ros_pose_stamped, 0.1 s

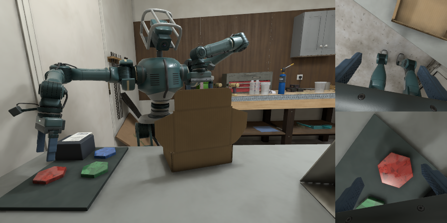R 455 -530 105, 15 -21 -97, -85 -53 -1, 108. L 343 111 231, 10 0 -99, -1 -100 -1, 105. Base. Camera 1067 -289 331, -93 29 -20, 31 95 -4
right_pose: {position: {x: 0.4549, y: -0.5301, z: 0.1048}, orientation: {x: 0.868, y: -0.479, z: 0.115, w: 0.056}}
right_gripper: {position: 0.1079}
left_pose: {position: {x: 0.3433, y: 0.1108, z: 0.2314}, orientation: {x: -0.999, y: 0.003, z: -0.050, w: 0.003}}
left_gripper: {position: 0.1049}
base: {forward: 0.0000, left: 0.0000, turn_left: 0.000}

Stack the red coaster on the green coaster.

right_pose: {position: {x: 0.4529, y: -0.5302, z: 0.0928}, orientation: {x: 0.868, y: -0.479, z: 0.115, w: 0.056}}
left_pose: {position: {x: 0.3436, y: 0.1106, z: 0.2312}, orientation: {x: -0.999, y: 0.003, z: -0.050, w: 0.003}}
base: {forward: 0.0000, left: 0.0001, turn_left: 0.000}
